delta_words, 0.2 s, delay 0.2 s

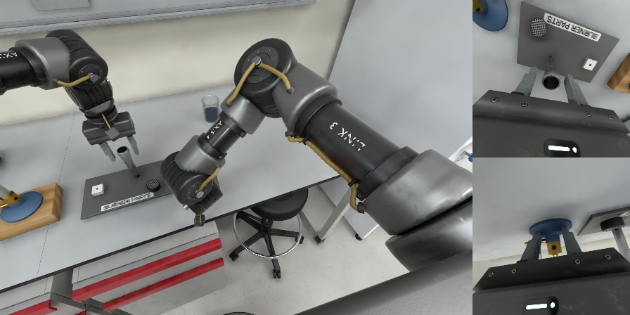R -131 550 402, -26 70 66, -93 0 -36, 40. L -331 453 437, 0 100 0, -91 0 -41, 55. Camera 575, 0 73 68, 100 0 0

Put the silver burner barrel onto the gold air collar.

R right 1 down 2 away 1 tipaway 0 close 1 L away 1 close 37
